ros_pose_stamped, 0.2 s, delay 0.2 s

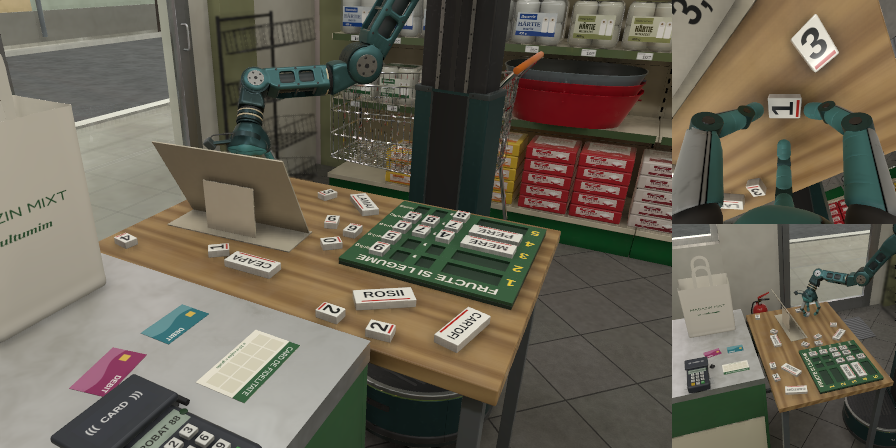R 504 -192 28, 0 0 -100, -84 -55 0, 55, tips 0 -36 153, 31 18 153, -31 18 153. Base. Camera 1302 751 500, -69 -59 -42, -65 76 0
pose: {position: {x: 0.5044, y: -0.1920, z: 0.0285}, orientation: {x: 0.880, y: -0.475, z: 0.000, w: 0.000}}
gripper: {position: 0.0553}
thumb: {thumb_x: 0.0000, thumb_y: -0.0363, thumb_z: 0.1528}
index: {index_x: 0.0310, index_y: 0.0179, index_z: 0.1527}
middle: {middle_x: -0.0310, middle_y: 0.0179, middle_z: 0.1527}
base: {forward: 0.0000, left: 0.0000, turn_left: 0.000}

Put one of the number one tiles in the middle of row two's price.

pose: {position: {x: 0.5046, y: -0.1923, z: 0.0196}, orientation: {x: 0.880, y: -0.476, z: 0.001, w: 0.000}}
gripper: {position: 0.0577}
thumb: {thumb_x: 0.0000, thumb_y: -0.0372, thumb_z: 0.1528}
index: {index_x: 0.0324, index_y: 0.0182, index_z: 0.1527}
middle: {middle_x: -0.0320, middle_y: 0.0190, middle_z: 0.1526}
base: {forward: 0.0003, left: 0.0000, turn_left: 0.000}
